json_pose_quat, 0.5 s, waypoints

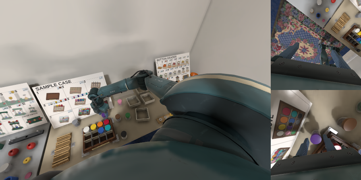R 506 -148 827, -1 0 -100, -92 -40 0, 48. L 373 338 1128, 0 0 -100, 0 -100 0, 110. Base. Head -45 43. Camera 88 -59 1406, 52 -52 -68, -71 -71 0
{"right": {"position": [0.506, -0.148, 0.827], "rotation": [0.001, 0.837, -0.548, -0.003], "gripper": 0.048}, "left": {"position": [0.373, 0.338, 1.128], "rotation": [0.000, -1.000, -0.001, 0.000], "gripper": 0.110}, "base": [0.000, 0.000, 0.000], "head": [-0.783, 0.750]}

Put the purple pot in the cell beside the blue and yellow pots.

{"right": {"gripper": 0.000}}
